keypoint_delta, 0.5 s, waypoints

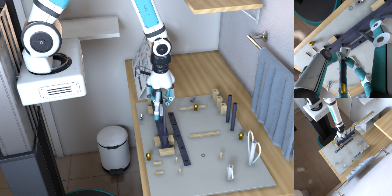R 16 709 1027, -2 100 3, 100 2 10, 11, tips 0 -12 146, 89 -29 145, 8 11 146, -9 12 146, -89 -29 145. Camera 1635, -3 55 83, 100 6 0

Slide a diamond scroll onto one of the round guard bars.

R499523500512501501491501499t500512493i500500500m491492493r509489492l499500500
